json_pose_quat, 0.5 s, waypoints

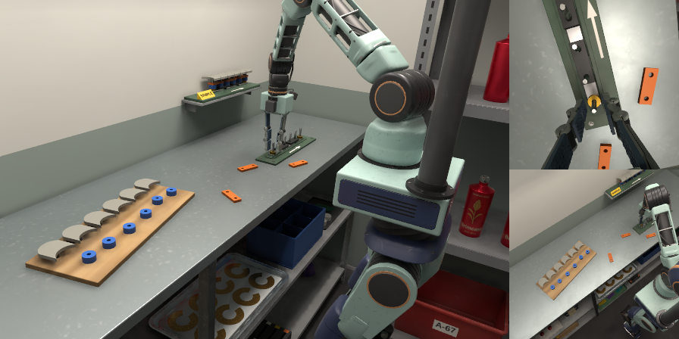R 482 -286 47, 0 0 -100, -100 0 0, 30. Base. Camera -156 963 531, 46 -80 -38, -86 -51 6
{"arm": {"position": [0.482, -0.286, 0.047], "rotation": [0.001, -0.709, 0.706, 0.001], "gripper": 0.030}, "base": [0.000, 0.000, 0.000]}

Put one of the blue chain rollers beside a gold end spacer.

{"arm": {"position": [0.492, -0.220, 0.087], "gripper": 0.038}}
